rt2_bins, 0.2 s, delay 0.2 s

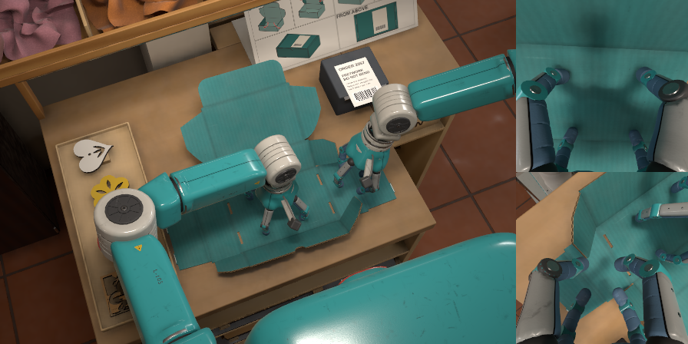R 394 -105 78, -6 28 -96, 98 20 0, 45, tips 0 -30 123, 29 0 123, 0 28 123, -29 0 123. L 412 50 14, 1 -1 -100, -73 68 -1, 100, tips 0 58 123, 56 0 122, 0 -55 123, -61 0 123. Base. Camera -56 225 1168, 43 -13 -89, -33 -94 -2

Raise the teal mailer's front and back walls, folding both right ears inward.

0 128 126 128 130 129 123 165 128 128 128 128 128 128 128 128 128 128 128 128 128 128 128 128 128 128 52 128 128 128 128 128 128 128 128 128 128 128 128 128 128 128
